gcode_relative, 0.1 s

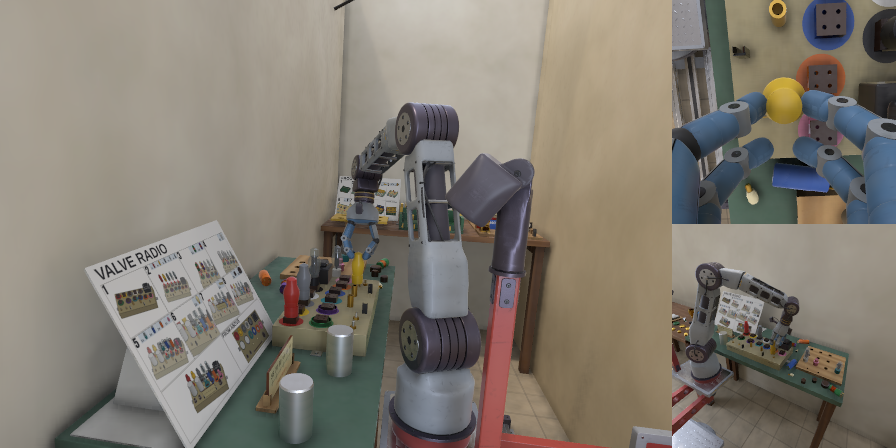R 522 -376 124, 1 27 -96, 100 -3 0, 21, tips 18 -18 147, 18 19 147, -18 14 147, -18 -16 147. Base. Camera 403 829 426, 15 -97 -18, -99 -16 4

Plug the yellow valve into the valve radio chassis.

G91 G1 X0.0 Y0.0 Z0.0 A0.0 B0.0 C0.0 S20.2
M100 (ring) 0.0 1.4 0.0
